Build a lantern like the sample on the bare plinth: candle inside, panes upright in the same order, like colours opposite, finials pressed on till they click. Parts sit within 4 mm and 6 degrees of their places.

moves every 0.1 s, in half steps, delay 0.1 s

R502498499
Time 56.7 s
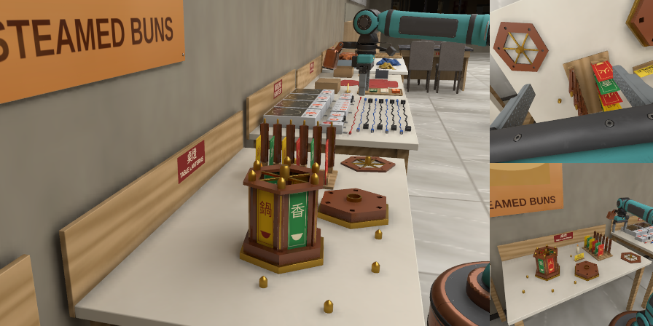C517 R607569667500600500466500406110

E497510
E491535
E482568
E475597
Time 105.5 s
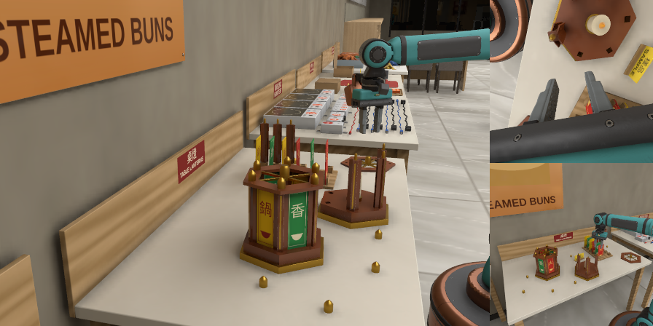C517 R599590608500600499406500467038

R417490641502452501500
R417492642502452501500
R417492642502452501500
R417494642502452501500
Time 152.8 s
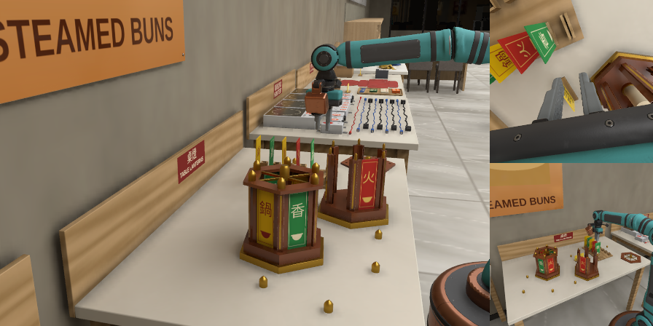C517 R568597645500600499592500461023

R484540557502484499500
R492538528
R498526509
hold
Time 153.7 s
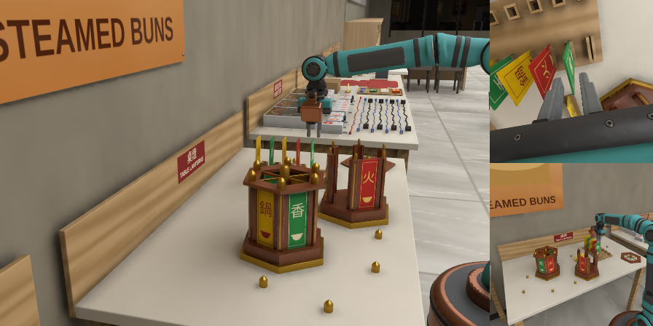C517 R564606658500600500596500473023

R501498498
hold
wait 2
R500508500
R500520500
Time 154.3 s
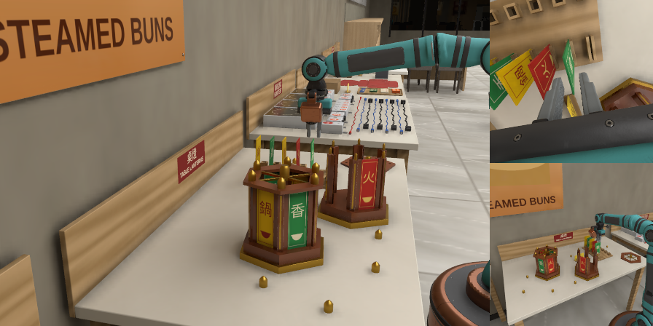C517 R564606658500600500596500473023

R502534499
R502540499
R502540499
R502534499
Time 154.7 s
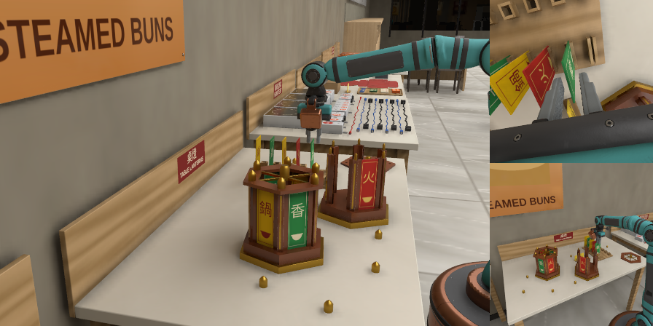C517 R564612658500600500596500473023

R501526498
R501520498
hold
R502504499
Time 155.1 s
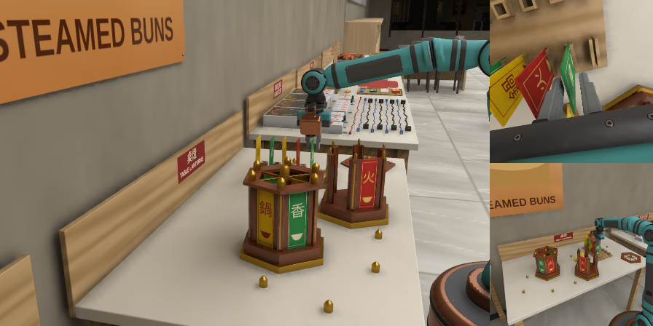C517 R564617658500600500596500473023

hold
R502498499500500500477
hold
hold
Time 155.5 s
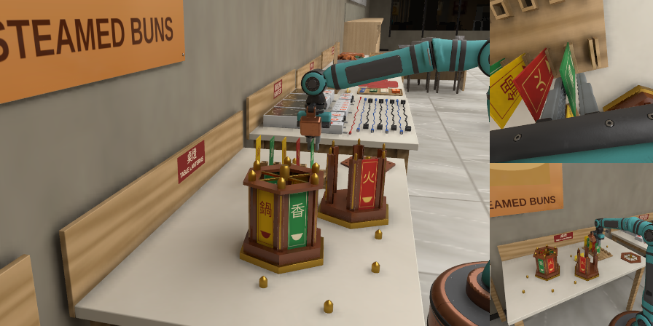C517 R564617658500600500596500473006

hold
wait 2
R502474499
R502446499
R502412499
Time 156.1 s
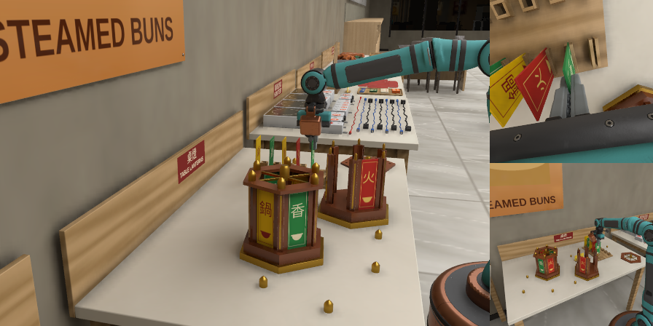C517 R564615658501600500596500473002

R501392496500498500500
R494382477500490500500
R485380454500480500500
R477384427500468500500
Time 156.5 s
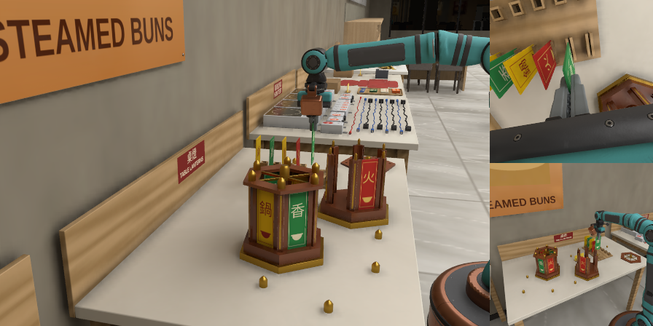C517 R563600657500600500597500475002

R473390406500460500500
R475398391500456500500
R480406381498456500500
R486412376498456500500
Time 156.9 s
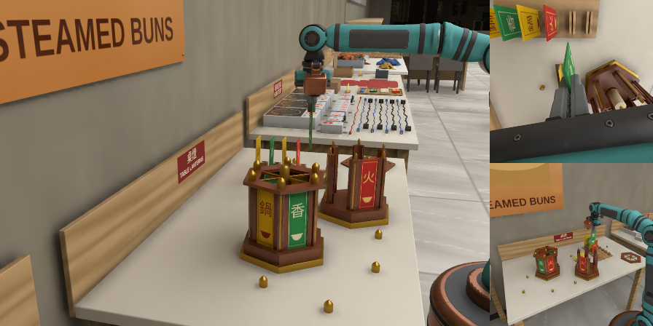C517 R558578640500600501600500500002

R494416374498456500500
R505418370500454500500
R514422369500454500500
R526426368500454502500
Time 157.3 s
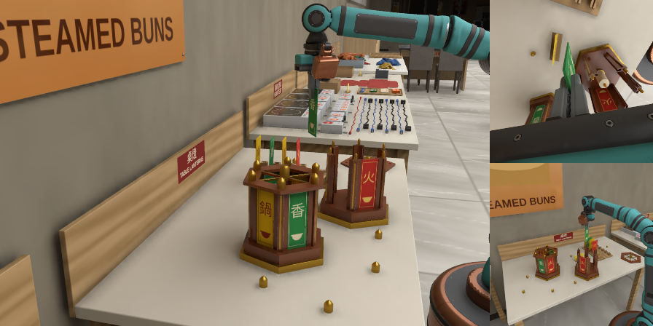C517 R557564617500600501596500527002

R536434369497456501500
R547444372498456499500
R553460377498458499500
R555484391498462499500
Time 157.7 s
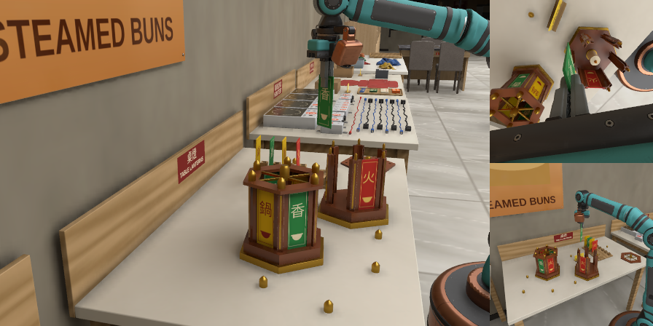C517 R563553594500600501585500552002

R552506410498468499500
R542534437498476499500
R530552460500482500500
R519554479
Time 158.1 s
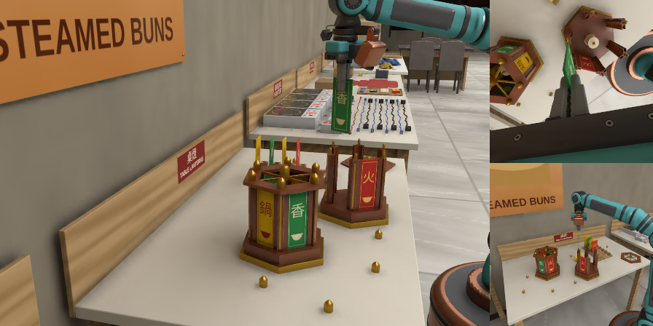C517 R571554580500600501575499566002

R510544490
R504526498
hold
hold
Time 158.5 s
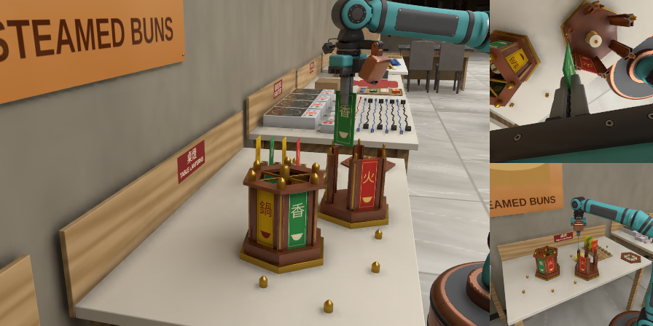C517 R573563577500600501572499569002

hold
hold
hold
R504496501
R504496504
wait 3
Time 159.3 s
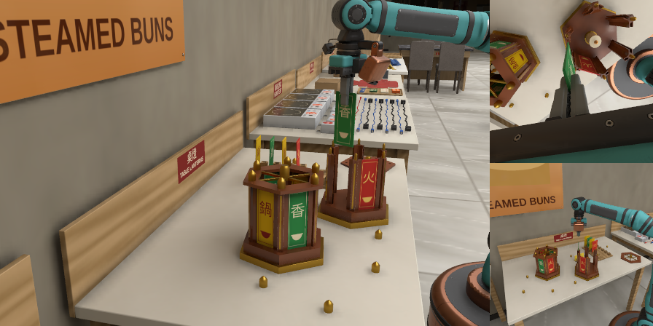C517 R573563577500600501572499569002

hold
R503510500
R504524498
R504534498
R503534500
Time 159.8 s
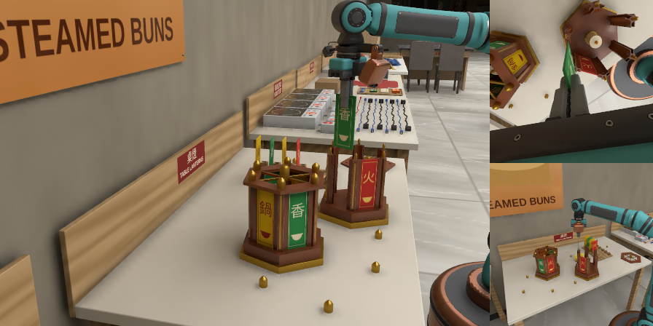C517 R573566577500600501572499569002

R501528501
R501524501
R503518500
R504516501
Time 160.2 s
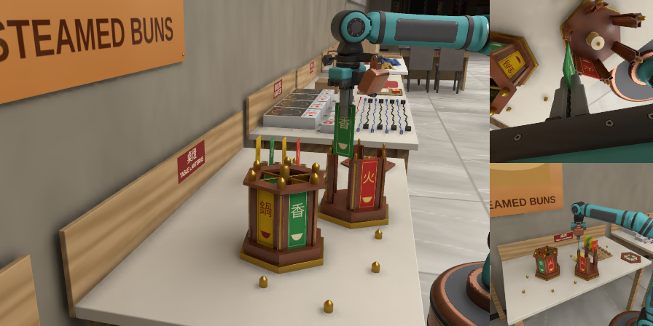C517 R573571577500600501572499569002

hold
hold
hold
hold
R501514501
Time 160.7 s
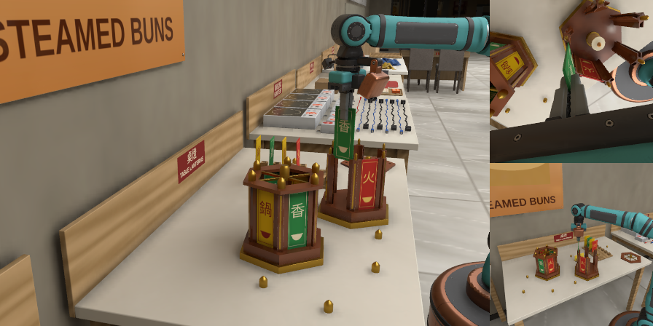C517 R573573577500600501572499569002

R501532501
R501556501
R504572501
R504586501
